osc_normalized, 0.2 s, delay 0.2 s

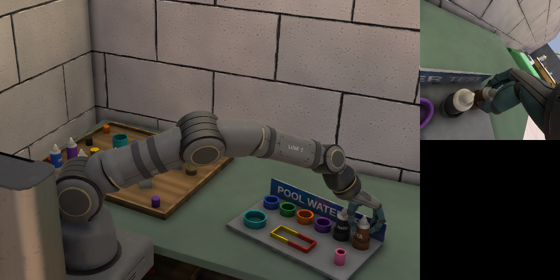R 440 -511 925, 1 0 -100, 42 -91 1, 27, tips 13 20 105, 20 59 106, 5 59 105. Base. Camera -744 -634 1692, 82 36 -44, 41 -91 2

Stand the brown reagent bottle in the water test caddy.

[0.007, 0.036, 0.150, 0.000, 0.000, 0.000, 0.17, -0.002, -0.031, 0.000, 0.000, 0.016, 0.000, 0.000, 0.022, 0.000, 0.000, 0.000, 0.000]
